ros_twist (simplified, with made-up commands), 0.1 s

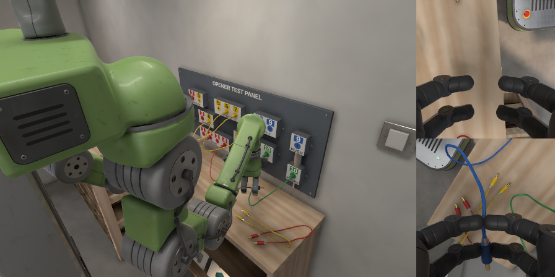R 470 -65 193, 4 2 -100, 79 61 4, 0, tips 19 -9 130, 18 5 129, -18 11 131, -18 -12 132. L 412 269 99, 0 0 -100, -99 13 0, 24, tips 19 20 131, 18 -20 131, -18 -20 131, -18 20 131. Base. Camera -51 -495 805, 54 67 -51, 76 -65 -6

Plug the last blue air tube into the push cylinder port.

right_twist: {linear: {x: -0.020, y: -0.240, z: -0.169}, angular: {x: 0.00, y: 0.07, z: -0.32}}
right_gripper: {position: 0.000}
right_thumb: {thumb_x: 0.000, thumb_y: 0.000, thumb_z: 0.000}
right_index: {index_x: 0.000, index_y: 0.000, index_z: 0.000}
right_middle: {middle_x: 0.000, middle_y: 0.000, middle_z: 0.000}
right_ring: {ring_x: 0.000, ring_y: 0.000, ring_z: 0.000}
left_twist: {linear: {x: 0.027, y: -0.230, z: -0.005}, angular: {x: 0.03, y: 0.01, z: 0.25}}
left_gripper: {position: 0.024}
left_thumb: {thumb_x: 0.000, thumb_y: 0.000, thumb_z: 0.000}
left_index: {index_x: 0.000, index_y: 0.000, index_z: 0.000}
left_middle: {middle_x: 0.000, middle_y: 0.000, middle_z: 0.000}
left_ring: {ring_x: 0.000, ring_y: 0.000, ring_z: 0.000}
cmd_vel: {linear: {x: 0.000, y: 0.000}, angular: {z: 0.00}}
